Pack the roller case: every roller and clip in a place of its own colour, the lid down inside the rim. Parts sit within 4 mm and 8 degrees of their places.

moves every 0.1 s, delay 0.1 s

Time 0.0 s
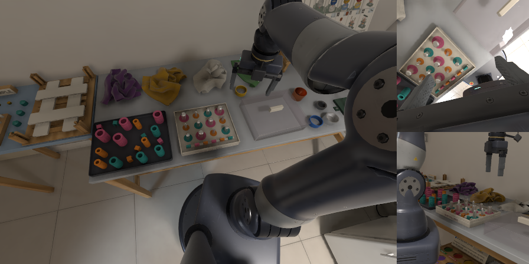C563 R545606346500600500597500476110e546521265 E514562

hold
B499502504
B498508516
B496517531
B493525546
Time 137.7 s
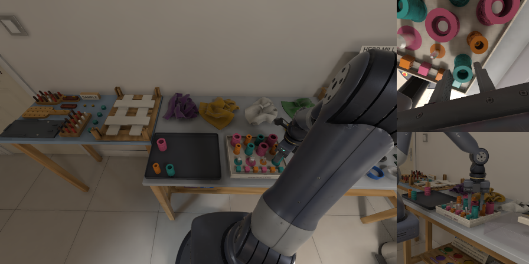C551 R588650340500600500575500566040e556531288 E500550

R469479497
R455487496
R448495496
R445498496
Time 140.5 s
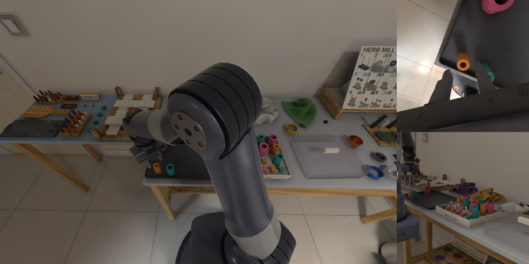C551 R456647332500600500575500566040e506536288 E500550

hold
hold
R502499500
hold
hold
R501499499
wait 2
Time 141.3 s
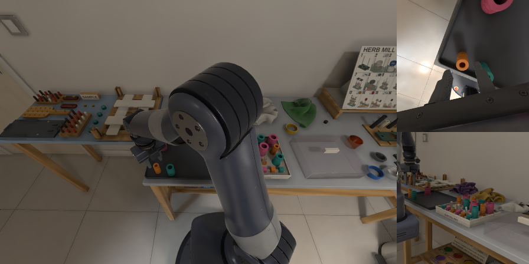C551 R457647332500600500575500566040e507536288 E500550

R501507500
R501514500
R501521499
R500523499
R501519499
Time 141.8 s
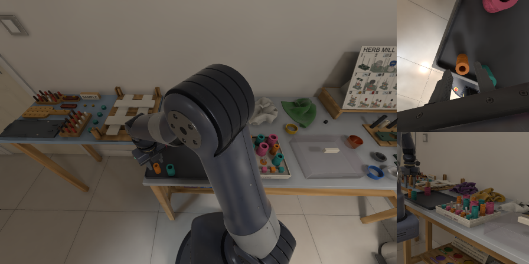C551 R457654332500600500575500566040e503538291 E500550

R501511499500500501479
R501505500
hold
hold
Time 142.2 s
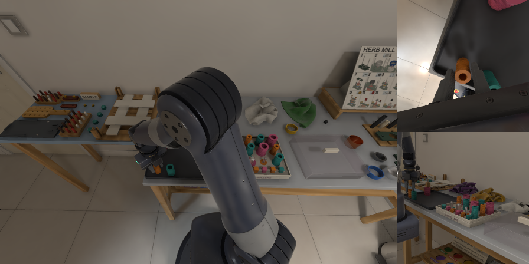C551 R457659332499600500575501566024e502540292 E500550

hold
R501490499
R501479499
R501464500
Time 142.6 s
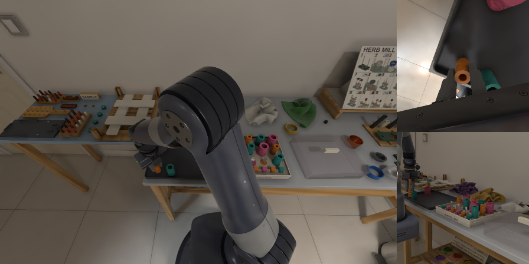C551 R457655331499600500575501566024e504538290 E500550

R504454500
R518456501
R534467502
R546481503500500499500
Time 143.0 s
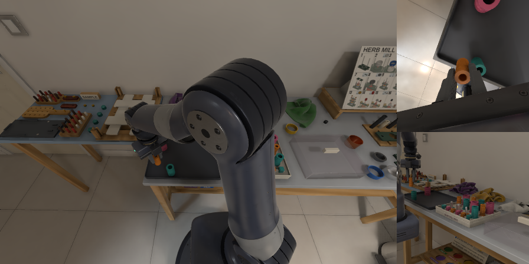C551 R464638332499600500575501566024e515531283 E500550

R553491503
R556498504
R557500504
R555500504
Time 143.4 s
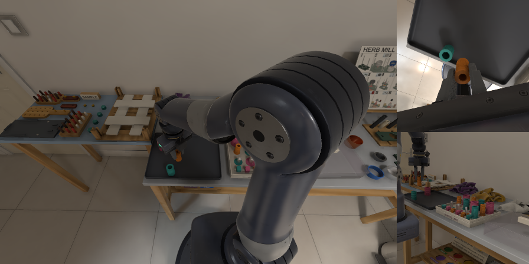C551 R487635334499600500575500567024e527527277 E500550

R556500504
R556500504
R555500504
R556500504
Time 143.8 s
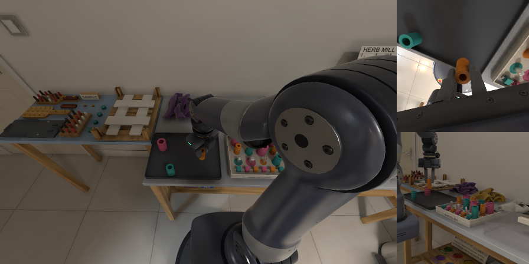C551 R511635336499600500575500566024e535526272 E500550

R555500504
R555500504
R556500504
R556500505
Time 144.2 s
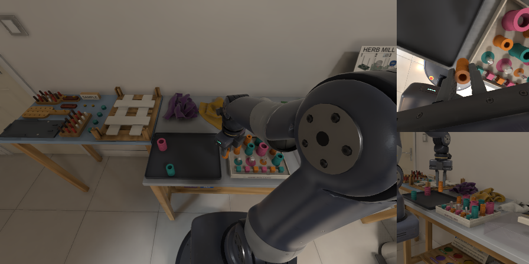C551 R535635337499600501575500566024e539525270 E500550

R555500505
R556501505
R556502505500500500500
R553504505
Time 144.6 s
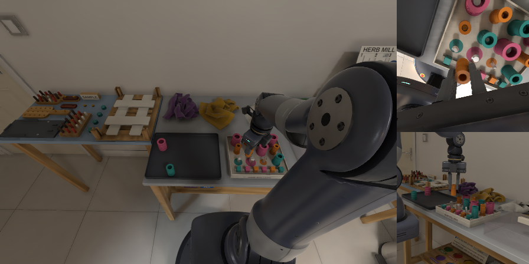C551 R558636339499600501575500566024e543526274 E500550

R547505504
R536506503
R522505502
R510503501
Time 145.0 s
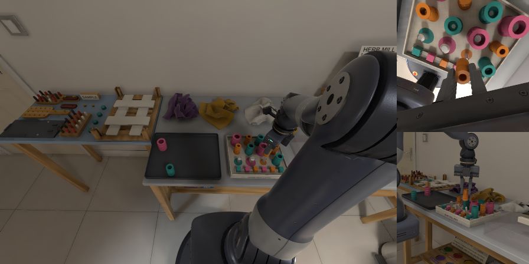C551 R574638340499600500575500566024e548527279 E500550

hold
hold
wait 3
R499500500
hold
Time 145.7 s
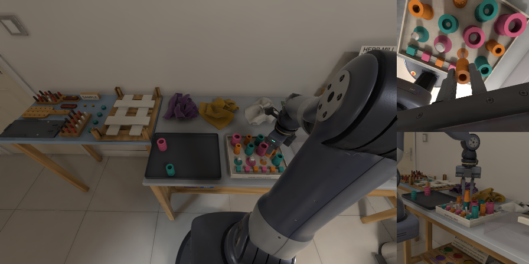C551 R574638340500600501575500566024e548527279 E500550

hold
R500500500
hold
R500501500
R500508500
R501516500
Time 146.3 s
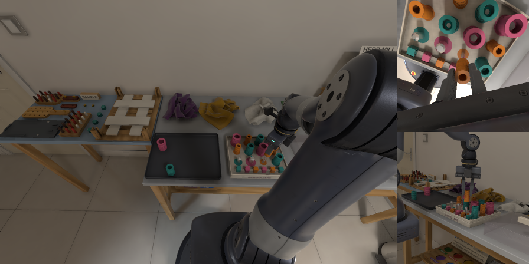C551 R574640341500600501575500566024e548527281 E500550

R501520500
R500520500
R500520499
R500519499
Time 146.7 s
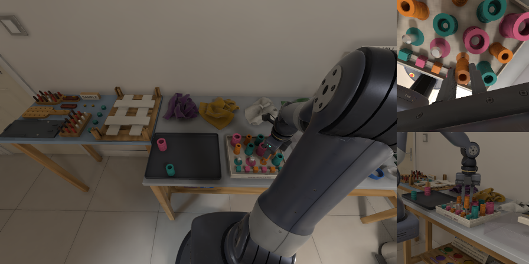C551 R574649341499600500575500566024e551529286 E500550

R500516500
R500512500
R500507499
hold
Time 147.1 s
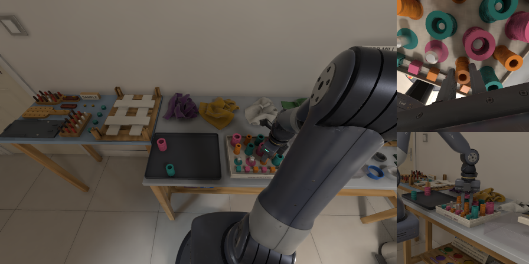C551 R574654341500600501575500566024e553531290 E500550

hold
R500500500500500500510
hold
hold
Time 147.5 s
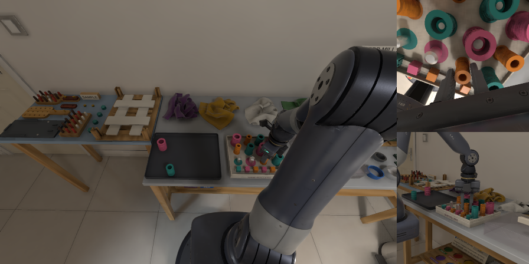C551 R574655341500600501575500566034e553531291 E500550

hold
R500498499
R500491499
R499483500500500500522
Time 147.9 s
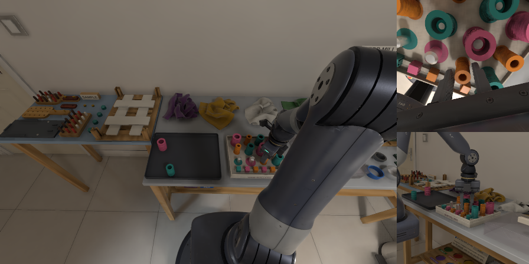C551 R574653340500600501575500566034e552530289 E500550

R494476502
R485474503
R470480505
R456488508
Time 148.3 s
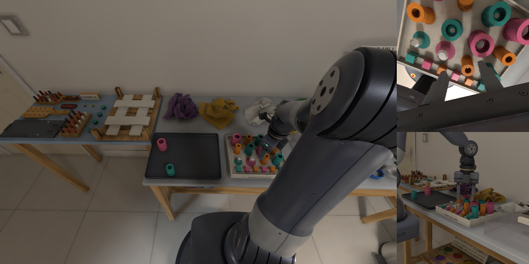C551 R567643342500600501575500566056e547528282 E500550

R449495509
R447498510
R448500510
R449500510
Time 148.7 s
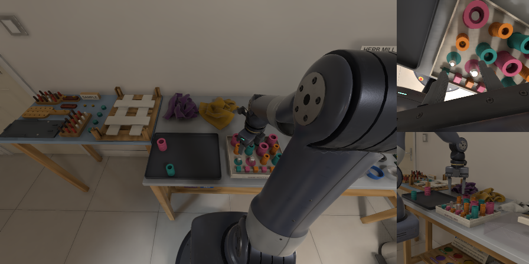C551 R545642346500600501575500566056e541527282 E500550

R448500509
R447500509
R447500510
R448501510
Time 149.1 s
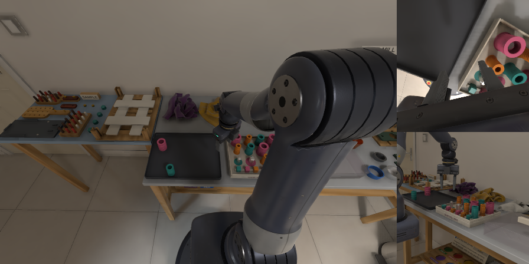C551 R522642350500600500575500567056e534529286 E500550

R449501510
R449500510500500500500
R449500510
R449500510
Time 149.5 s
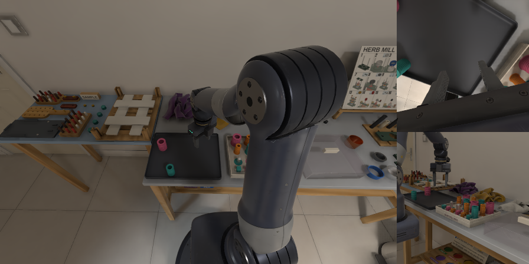C551 R500642355501600500575499566056e526532292 E500550

R448500510
R448500510
R449502509
R449504509
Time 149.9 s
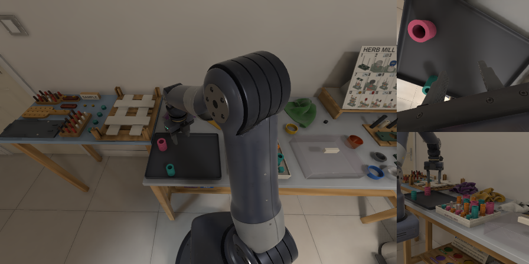C551 R477642359501600500575499566056e514537299 E500550

R454507509
R459509508
R471510506
R484508503
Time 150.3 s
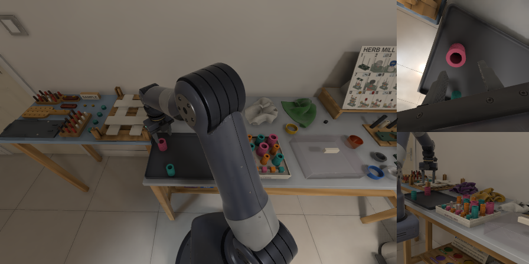C551 R460646362501600500575500566056e504545304 E500550

R494504501
hold
R501499499
hold
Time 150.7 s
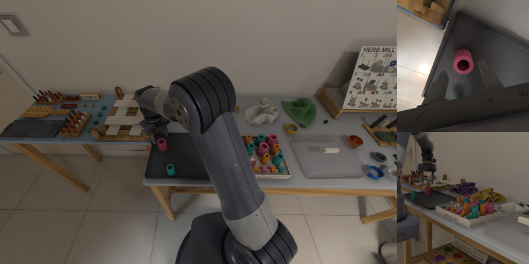C551 R458648363500600500575500566056e503546305 E500550

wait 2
R502499499
hold
R502499499
hold
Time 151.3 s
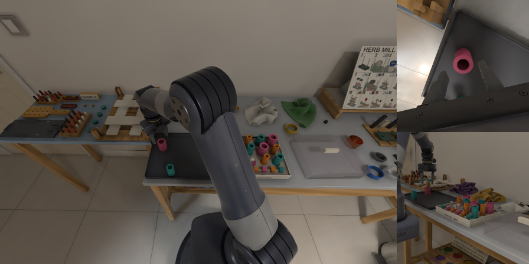C551 R458648363500600500575500567056e503546305 E500550

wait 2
R501506500
R501513501
R501520501
R501522500
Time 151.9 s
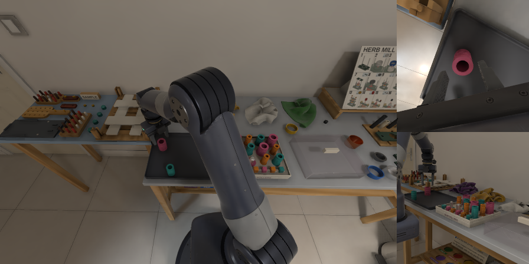C551 R458651363500600500575500566056e502548307 E500550

R501519499
R501511499501500500478
R501505499
hold
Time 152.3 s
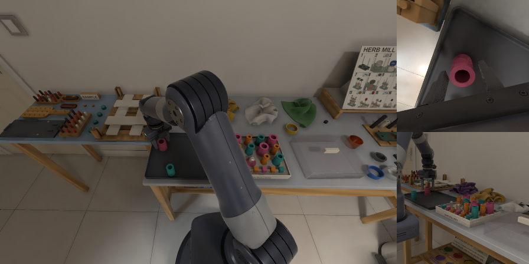C551 R458659363500600501575499566049e500550308 E500550

R501500500
hold
hold
hold
hold
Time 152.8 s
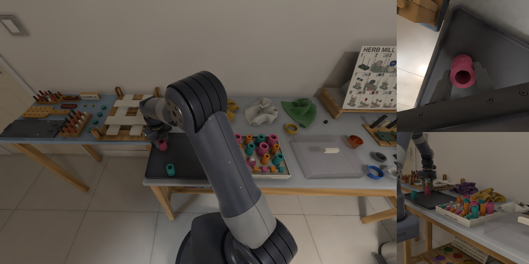C551 R458659363500600501575499566039e500550309 E500550

R501491500
R501480500
R501464499
R504454498
R517455496
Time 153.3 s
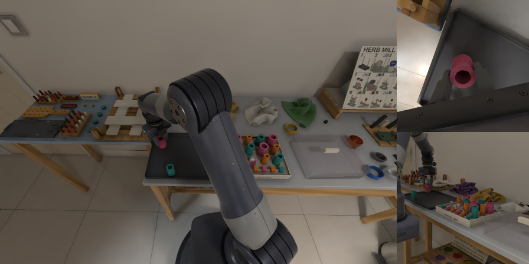C551 R458648363500600501575499566039e504545304 E500550

R532465493
R544479490
R551490488
R554497487499500500500
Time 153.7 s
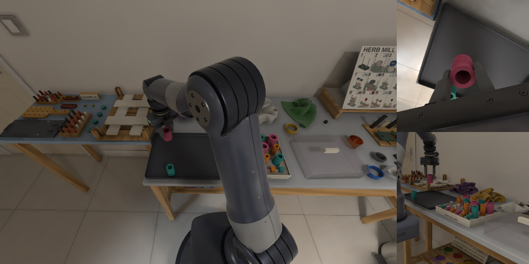C551 R473636360500600501575499567039e516536296 E500550

R553499488
R554500488
R555499488
R555499487
